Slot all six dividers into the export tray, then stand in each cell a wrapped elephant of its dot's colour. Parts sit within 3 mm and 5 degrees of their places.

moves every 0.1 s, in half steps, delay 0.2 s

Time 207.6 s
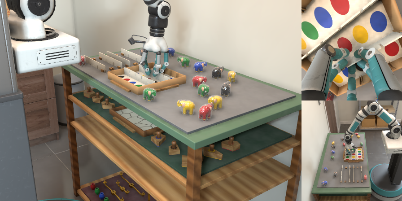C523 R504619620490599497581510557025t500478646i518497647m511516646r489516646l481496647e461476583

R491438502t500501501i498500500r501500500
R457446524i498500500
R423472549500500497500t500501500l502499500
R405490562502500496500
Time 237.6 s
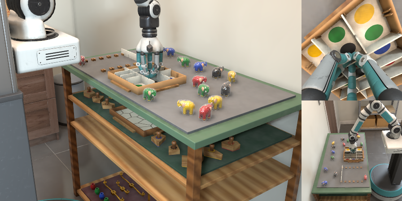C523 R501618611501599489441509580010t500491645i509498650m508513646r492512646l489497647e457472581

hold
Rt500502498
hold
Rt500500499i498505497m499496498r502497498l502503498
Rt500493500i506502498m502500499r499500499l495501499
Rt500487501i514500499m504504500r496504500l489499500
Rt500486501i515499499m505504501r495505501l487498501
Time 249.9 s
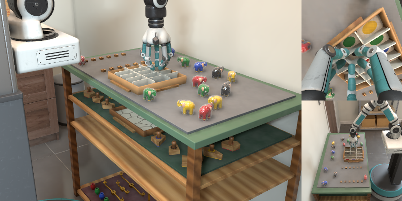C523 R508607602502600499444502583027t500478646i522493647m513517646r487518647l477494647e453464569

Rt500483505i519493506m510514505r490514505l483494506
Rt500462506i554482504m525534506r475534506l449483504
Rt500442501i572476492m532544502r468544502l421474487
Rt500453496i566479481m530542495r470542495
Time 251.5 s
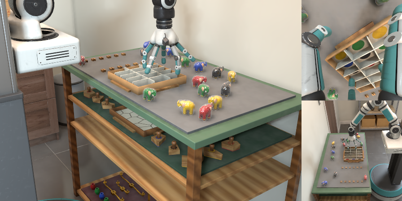C523 R516607598502600499440502580136t500425647i608465634m545562647r455562647l387463629e456466568

R536498484500494500500t500505500m493491500r506491500
R536500484500494500500t500506500m494491500r506491500
R535500482500492500500t500507500m494491500r507491500
R535498482502492499500t500508500m493491500r507491500
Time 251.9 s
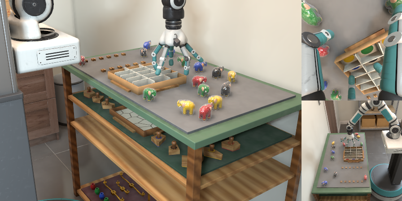C523 R523607596501600499436501577117t500431647i608465634m538552647r461553647l387463629e461468567

R536498484500494500500t500508500m493491500r507491500
R536500484500494500500t500508500m493491500r507491500
R536500484500492500500t500508500m493490500r507491500
R535498482500492500500t500509500m493490500r507490500
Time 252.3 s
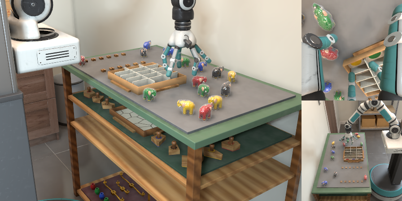C523 R533607592501600499432501573090t500441647i608465634m529540647r470541647l387463629e465471566

R535498482500494500500t500510500m493490500r507490500
R535500485500494500500t500511500m493490500r507490500
R536500484500494500500t500511499m496495499r504495499
R536498484502492499500t500511499m497496499r504495499
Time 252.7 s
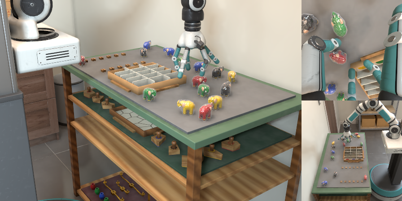C523 R540607589500600499428501570067t500451647i608465634m522530647r477531647l387463629e469474564

R534498484502492499500t500511500
R534498484500494500500t500503500r501499500
R536500484500494500500t500503499i504499497m497496499r503496499l501501501
R536498484500492500500t500502500i505498496m500499500r500499500l501500500
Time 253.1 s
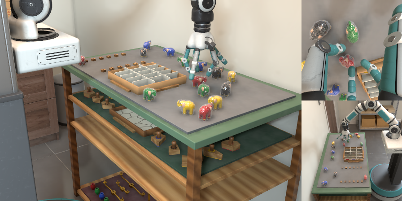C523 R549607585500600500424500565046t500466647i608465634m517524646r483524646l387463629e473478563

R535498482500492500500t500504500
R536498484499494498500t500504501m501501501l499500499
R535500485500494500500t500503499i501500499m498498499r502498499l499500500
R535498485502492499500t500501500i502500498m500501500r500501500l499500500
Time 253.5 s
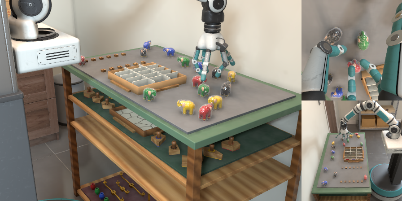C523 R556607582500600500421500561042t500468646i611464631m517522646r483522646l389464630e478482561

R535498482502492499500
R536498484500494500500i503499497
R535502485500494500500
R526512488500494500500
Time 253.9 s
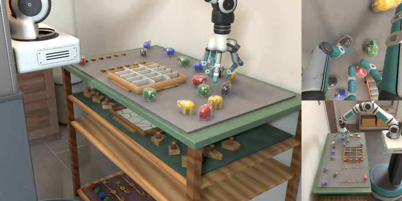C523 R565607578500600500417500556041t500471646i611464631m517523646r484523646l387463629e482487560

R516522491500496500500
R509518495
hold
hold
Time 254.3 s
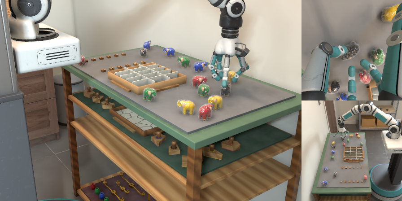C523 R571611576499600500415499553042t500471646i612464630m517523646r483523646l387463629e486493559

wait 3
R497498500
R496498501
hold
hold
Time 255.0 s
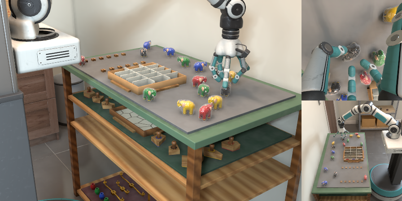C523 R571611576500600500415500553042t500471646i612464630m517523646r483523646l387463629e487494559

hold
R499516498500498500500
R497534497
R497534497
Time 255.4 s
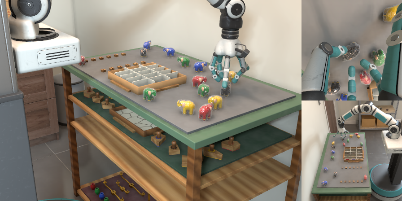C523 R571611576500600500415500553042t500471646i612464630m517523646r483523646l387463629e486494559

R499520498
R497508500
hold
hold
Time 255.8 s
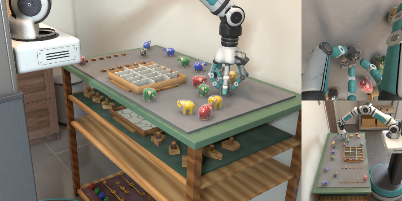C523 R571618576499600500415499553042t500471646i612464630m517523646r483523646l387463629e488497559

hold
R499498498t500503500i501500499m499498500r501498500
Rt500507500m497495500r503495500
Rt500510500m495492500r505493500
Rt500501500m499499500r500499500
Rt500502499i500499500m499499499r501499499l502501502
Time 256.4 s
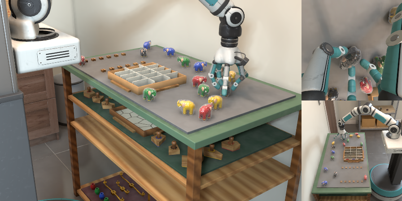C523 R571618576500600500415500553037t500474647i611464631m516522646r484522646l387463629e488497559

Ri499500501l503501503
Rt500505498i498500501m498497499r502497499l504501503
Rt500504499i498501502l503501503
Rl502501502
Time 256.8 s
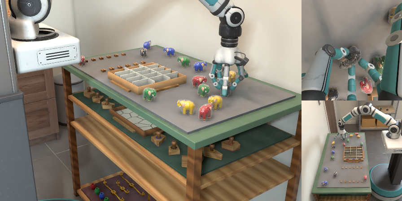C523 R571618576500600500415500553032t500476647i610464632m514519646r486520646l388464631e488497559

Ri497501502r502497499l504501503
R499496498i499500501l501500501
R499490498
R499480498i498501501l501500501
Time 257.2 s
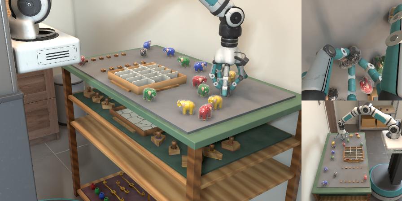C523 R571618576500600500415500553031t500477647i608465634m514519646r486520646l392465634e488497559

R497466500i500501500l501500500
R497454500
R498450501i498500501l499500499
R500454500
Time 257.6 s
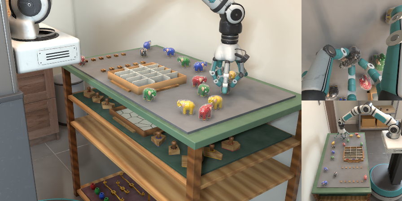C523 R571614576500600500415500553031t500477647i605466635m514519646r486519646l394465635e487495559

R499462498
R499474498
hold
hold
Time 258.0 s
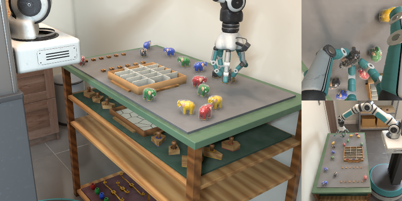C523 R571606576500600500415500553031t500477647i604466636m514519646r486519646l396466637e484490559

hold
hold
R473498521500504500500
R446496542500508500500
R427494559499510498500
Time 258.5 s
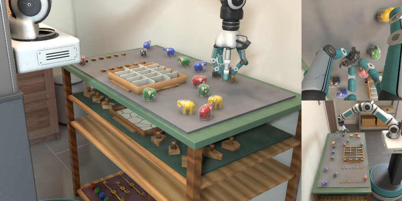C523 R571604576500600500415500553031t500477647i603466637m514519646r486519646l396466637e484490559

R416496568500512500500
R412498572500512500500
R412498572500512500500
R412496572500512500500
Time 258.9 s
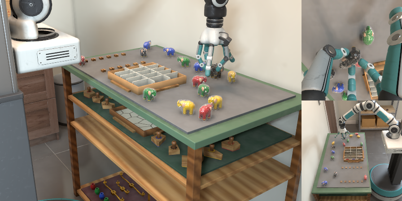C523 R559603586500600500418500558031t500477647i603466637m514519646r486519646l396466637e477482564

R413496571501512502500
R415496572501512502500
R413496571501512502500
R413496571501512502500
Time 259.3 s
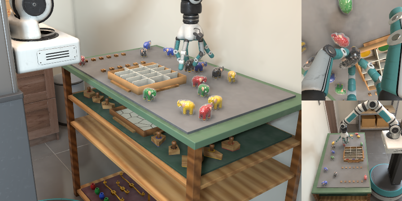C523 R537603604500600500425501566031t500477647i603466637m514519646r486519646l396466637e467474571

R416500568501512502500
R430520556500510500500
R449540539500506500500
R475550520
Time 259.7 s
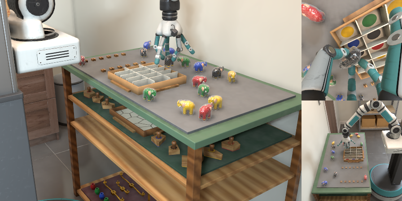C523 R518603620500600500432500573031t500477647i603466637m514519646r486519646l396466637e458470577

R493548504
R500528497
hold
hold
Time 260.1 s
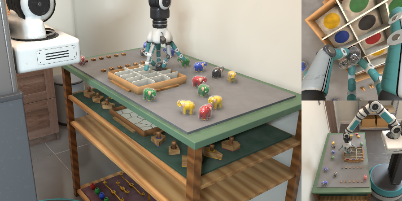C523 R512612626500600499434501575031t500477647i603466637m514519646r486519646l396466637e459474583

R500498497
hold
hold
R502498496
hold
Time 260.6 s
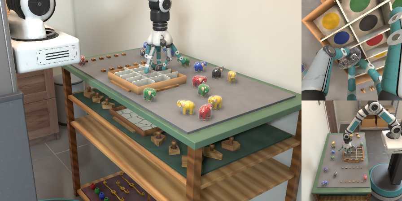C523 R512614626500600500434500575031t500477647i603466637m514519646r486519646l396466637e459475583

hold
hold
Rt500502499m500499500r501499500l498499499
Rt500499500m500499500r500499500l499500500
Rm500501500r500501500
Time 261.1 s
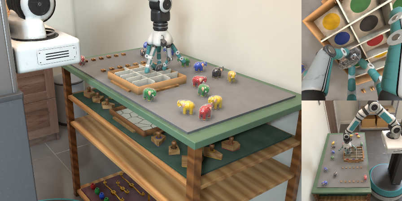C523 R512614626500600500434500575031t500477647i603466637m514519646r486519646l396466637e460475583

Rt500499500m500501500r499501500
Rt500499500m501501500
Rt500498500i503499498l497499497
Ri506498495l494498495
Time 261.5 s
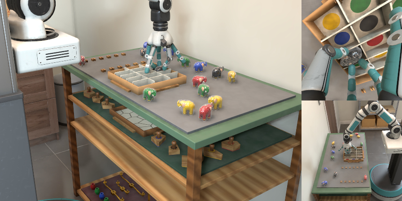C523 R512614626500600500434500575033t500476647i603466637m514520647r485520647l396467637e460475583

Ri507498494l493497494
R500490497i506498495
R500476497t500501500i504499497
R499474496l497499497
Ri501500499
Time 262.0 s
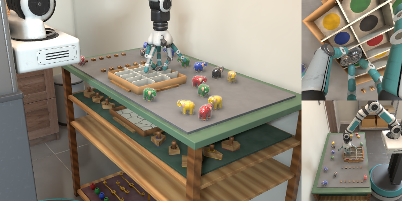C523 R512614626500600500434500575035t500474647i609464632m515520647r485521647l392465633e459475583

R499496498l498500498
Rl497499497
hold
R511492504500506500500t500497500m501502500r499502500
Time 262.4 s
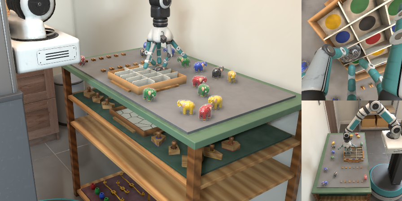C523 R512610626500600500434500575035t500475647i612463630m515520647r485521647l390464632e458473582

R533480513500514500500t500496500m502503500r498503500l497499497
R561480527500524500500
R583490537501534502500
R596496543503540500500
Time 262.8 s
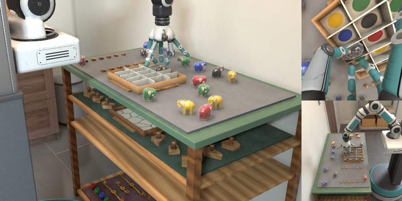C523 R514609627500600500436500577037t500473647i613463629m515521647r485522647l389464631e459474582

R599498546502542499500
R598498547499540498500
R596498546502540499500
R584504538502534499500
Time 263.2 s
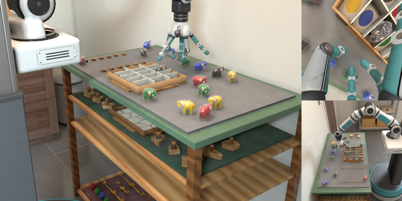C523 R535607637499600500462500593042t500471647i613463629m517523647r483524647l389464631e469486587

R561516527502524499500
R536520516502514499500
R515510505502506499500
hold
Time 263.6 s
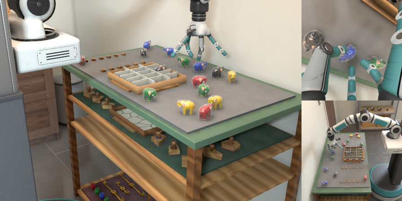C523 R552609645499600499485500599042t500471647i613463629m517523647r483524647l389464631e478504592

hold
hold
R497516497502502499500
R499534496
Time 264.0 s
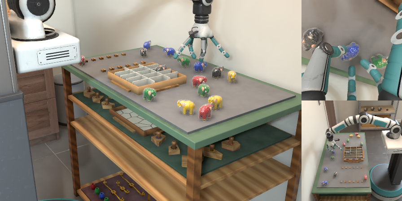C523 R555611647499600500489500599042t500471647i613463629m517523647r483524647l389464631e479507592

R499534496
R500522497
R499508498
hold
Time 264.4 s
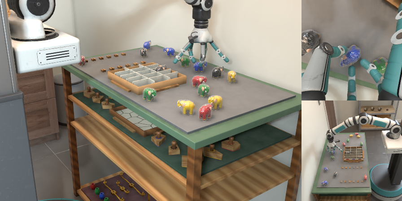C523 R555617646500600500490500600042t500471647i613463629m517523647r483524647l389464631e480510593

hold
hold
Rt500505500m498497500r502496500l498500498
Rt500506500m496494500r504494500
Rt500506500m497496500r503495500
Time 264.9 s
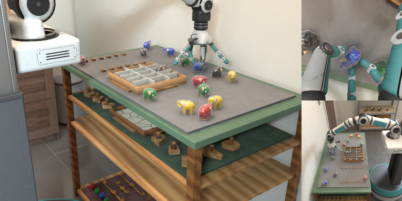C523 R555618647500600501490499600042t500471647i613463629m517523647r483524647l389464631e480511593

Rt500506500m496495500r504495500
Rt500502499m499499499r501499499
Rt500504498i498501502m498497498r503497498l499499499
Ri496501504l501500500
